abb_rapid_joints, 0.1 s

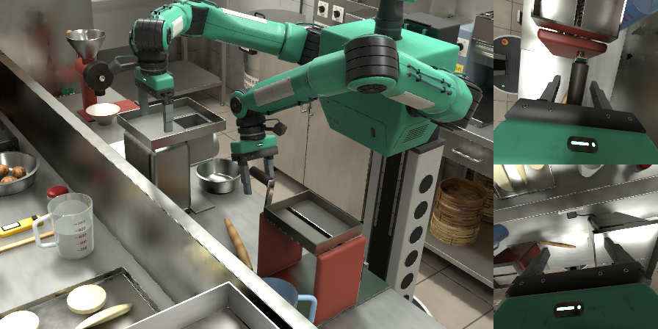R joints 108 30 -94 78 104 -97 49, 671 -168 363, 0 0 -100, 0 -100 0, 110. L joints 118 7 -121 105 -74 80 -3, 503 38 215, 8 35 -93, 100 0 8, 60. Torso joints 656. Camera 1296 1030 967, -53 -70 -48, -81 59 3
T_ROB_R: MoveAbsJ [107.6,29.7,-94.5,78.4,104.0,-97.2,49.0], vmax, fine, tool0;
T_ROB_R: g_MoveTo 110.0;
T_ROB_L: MoveAbsJ [117.7,7.3,-120.8,105.0,-73.5,79.6,-3.2], vmax, fine, tool0;
T_ROB_L: g_MoveTo 59.7;
Set_torso [656.4];

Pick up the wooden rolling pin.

T_ROB_L: MoveAbsJ [117.6,5.1,-119.9,103.4,-72.9,80.5,-3.2], vmax, fine, tool0;
